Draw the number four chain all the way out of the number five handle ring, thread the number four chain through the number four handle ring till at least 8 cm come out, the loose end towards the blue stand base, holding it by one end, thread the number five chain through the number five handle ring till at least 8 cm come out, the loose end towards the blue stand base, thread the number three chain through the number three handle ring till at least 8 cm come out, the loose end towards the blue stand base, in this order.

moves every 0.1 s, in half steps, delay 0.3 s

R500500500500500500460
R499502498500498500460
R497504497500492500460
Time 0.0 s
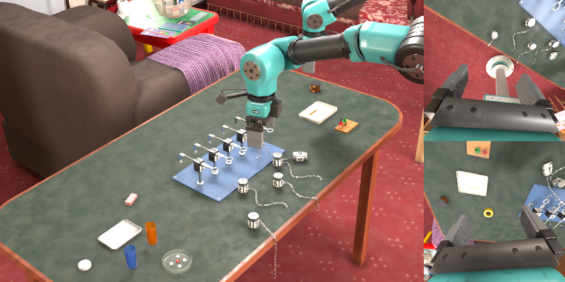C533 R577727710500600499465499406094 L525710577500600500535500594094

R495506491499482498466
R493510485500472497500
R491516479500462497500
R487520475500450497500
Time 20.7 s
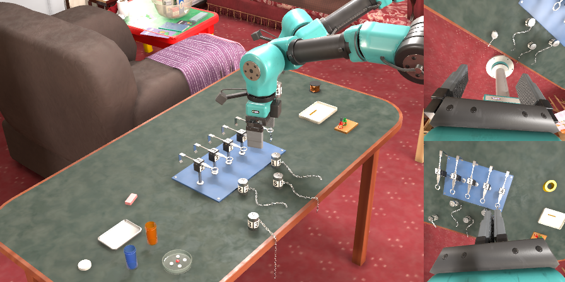C533 R539719672460591511526500597005 L525710577500600500535500594094

hold
hold
hold
hold
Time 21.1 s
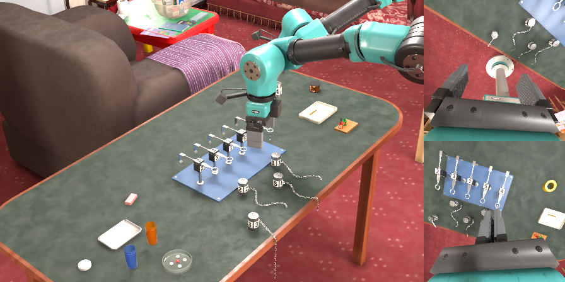C533 R539719672460591511526500597005 L525710577500600500535500594094

hold
hold
hold
hold
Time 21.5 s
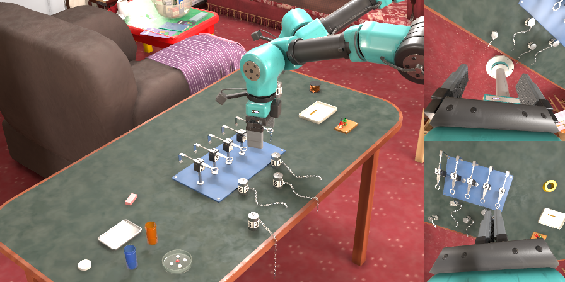C533 R539719672460591511526500597005 L525710577500600500535500594094

hold
hold
hold
hold
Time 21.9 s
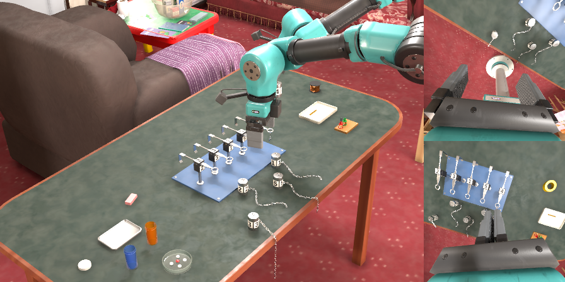C533 R539719672460591511526500597005 L525710577500600500535500594094

hold
hold
hold
hold
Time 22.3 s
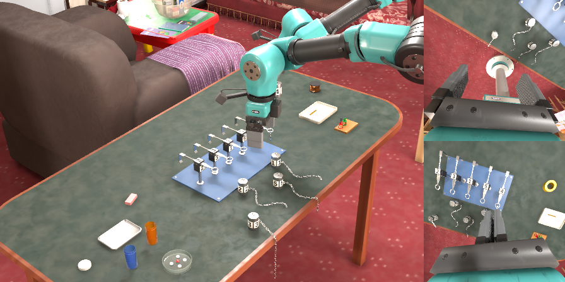C533 R539719672460591511526500597005 L525710577500600500535500594094

hold
hold
R500506500
R500514500
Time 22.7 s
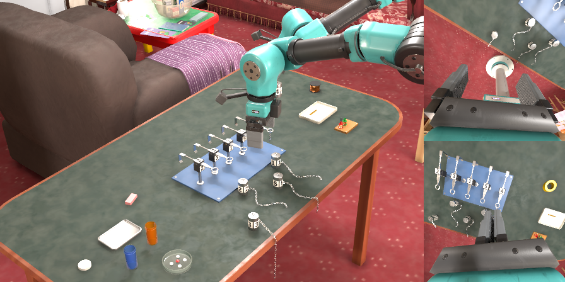C533 R539719672460591511526500597005 L525710577500600500535500594094

R500528500
R502542499
R502558499
R502568499499500498500
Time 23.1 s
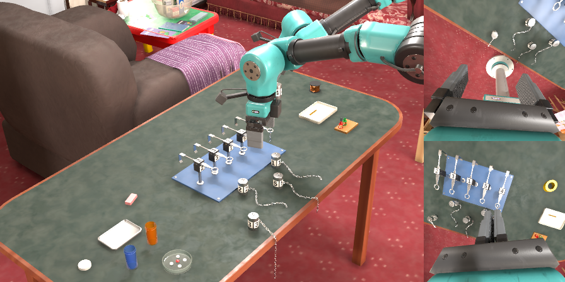C533 R539721672460591511526500597005 L525710577500600500535500594094

R509580498499500496500
R519588498498500494500
R532594495496500488500
R544592490496500483500
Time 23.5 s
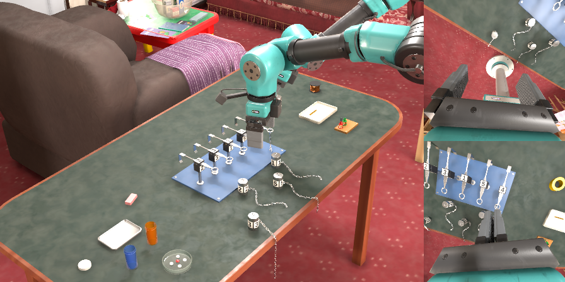C533 R539733672461592510526500597005 L525710577500600500535500594094

R554592490495500478500
R556586490494502479500
R548574489495502481500
R538564492496500485500
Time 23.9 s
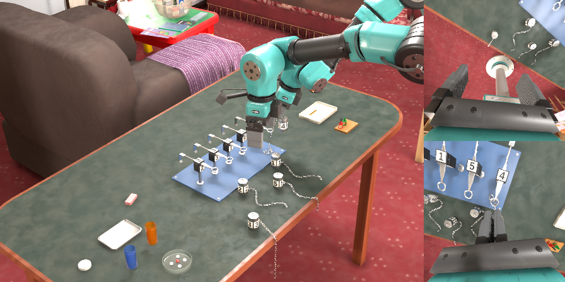C533 R546753671469595508526500597005 L525710577500600500535500594094

R523550497497500490500
R510534500498500494500
R496524501
R488518502
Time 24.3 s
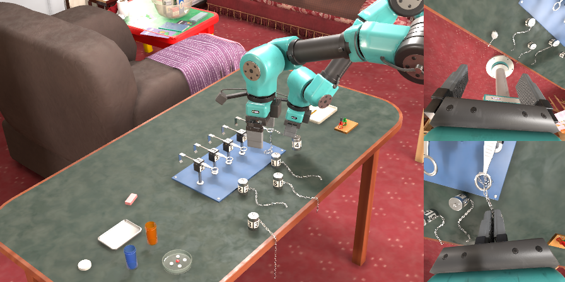C533 R556770669482598505527500596005 L525710576500600500535500594094

R483524504
R477534506
R479544506
R488554504
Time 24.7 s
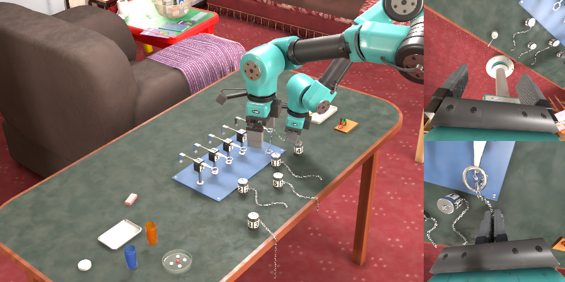C533 R557775669486599504527500596005 L525710577500600500535500594094

R497560503
R507562499
R503542500
R500506500501500502517
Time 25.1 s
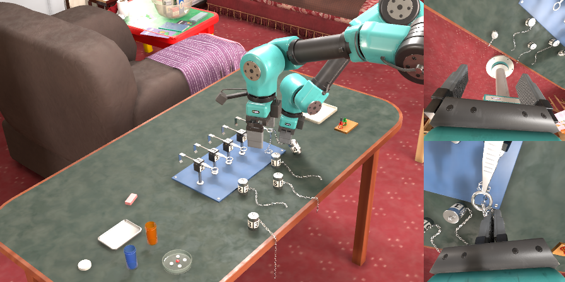C533 R551776670484599504526500596005 L525710576500600500535500594094

L500500500
hold
hold
hold
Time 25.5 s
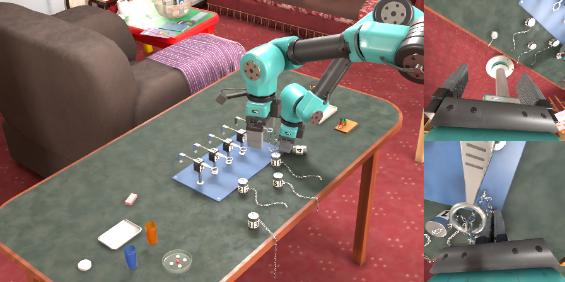C533 R552784670485599504527500596008 L525710577500600500535500593094

R498500501
hold
hold
hold
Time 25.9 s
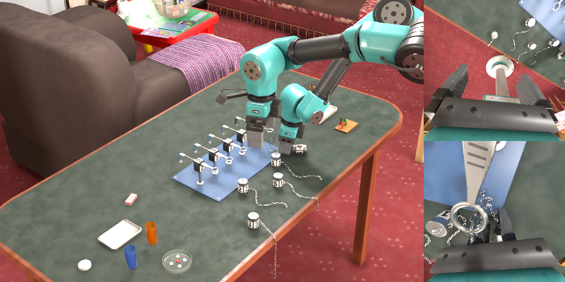C533 R552784670485599504527500596022 L525710577500600500535500594094

hold
hold
hold
hold
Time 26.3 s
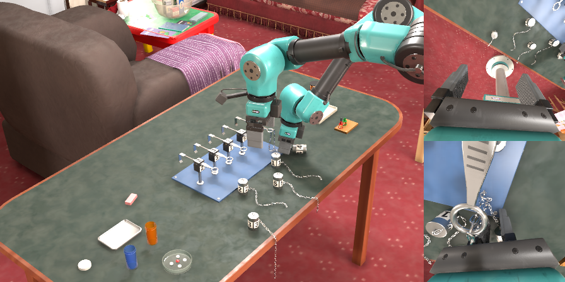C533 R552784670485599504527500596022 L525710577500600500535500594094

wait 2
R500492500 L499500496
R500480500 L497500490
R500464500 L493500482
R500450500500500500524 L490500475
R498442494500504500500 L487500465
R497444487500510500500 L483500457
